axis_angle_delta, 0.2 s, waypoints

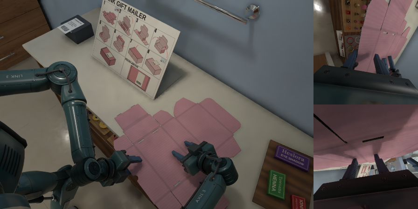R 554 -205 18, 0 79 -62, -100 -1 -1, 49. L 382 -148 18, 64 -2 -77, 77 0 64, 50. Base. Camera 265 -432 771, 37 47 -80, 78 -62 0

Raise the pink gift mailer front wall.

right position: -0.1 -0.1 -1.3; rotation: -1.00 -0.06 0.06 1.2
left position: 0.4 0.0 1.7; rotation: 0.62 0.78 0.00 0.5; gripper: 5.0
